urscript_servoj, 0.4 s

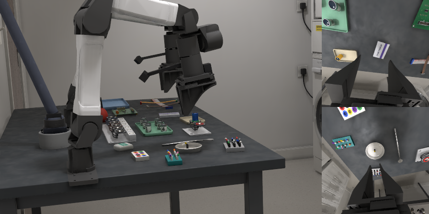R joints 14 7 98 66 93 18, 350 -223 113, 16 -1 -99, 7 100 0, 22. L joints 1 23 80 76 89 -2, 398 295 110, 3 -1 -100, 6 100 -1, 75. Camera 23 -1616 364, 18 97 -16, 98 -19 -5
servoj([0.2446, 0.1247, 1.7089, 1.1585, 1.6216, 0.3144]) # right
rq_move(180) # right
servoj([0.0153, 0.3946, 1.3883, 1.3247, 1.5613, -0.0402]) # left
rq_move(0) # left

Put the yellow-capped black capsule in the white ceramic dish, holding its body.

halt
